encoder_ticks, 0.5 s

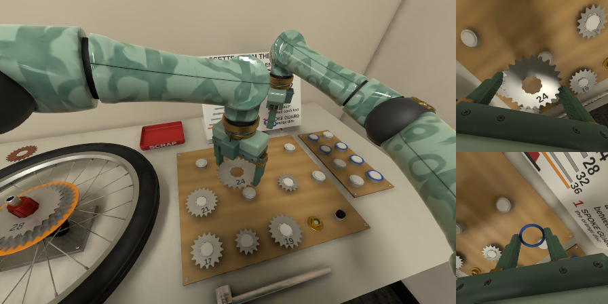R joints 99 33 -68 63 126 -131 15, 648 -284 126, 1 1 -100, 86 -50 0, 43. L joints 127 -10 -107 77 144 -91 57, 467 -110 124, 1 1 -100, -77 -64 -1, 99. Torso joints 209. Base. Head -14 43. Camera 205 -20 441, 71 -18 -68, -25 -97 0
3176,2425,1273,2764,3476,555,2224,43,3495,1938,826,2929,3685,1015,2694,99,209,0,0,2048,1886,2537

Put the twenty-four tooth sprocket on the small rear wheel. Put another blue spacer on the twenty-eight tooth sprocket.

3176,2426,1274,2763,3476,556,2221,33,3495,1935,826,2926,3686,1014,2694,89,209,-1,133,2048,1886,2537
